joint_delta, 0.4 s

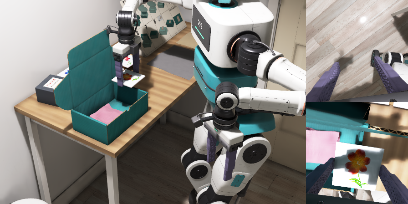R joints 81 49 -84 120 -95 92 -63, 380 -185 138, -1 0 -100, -71 -70 1, 99. L joints 90 118 -87 138 -88 92 -145, 209 440 174, 0 0 -100, 26 -97 0, 78. Torso joints 376. Base. Camera 615 1375 1106, -17 -80 -57, -98 21 0

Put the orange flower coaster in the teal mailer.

R514360485339492489480489 L500501501500501500499500 B500500500
